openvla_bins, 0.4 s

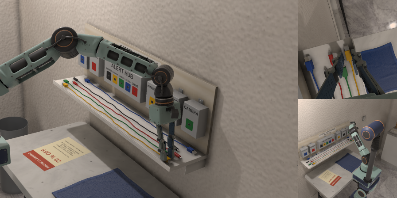R 64 191 1559, 6 97 25, -80 20 -57, 22. Base. Camera 835, 7 -91 -41

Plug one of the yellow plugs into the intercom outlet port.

129 130 130 128 128 128 41 128 128 128
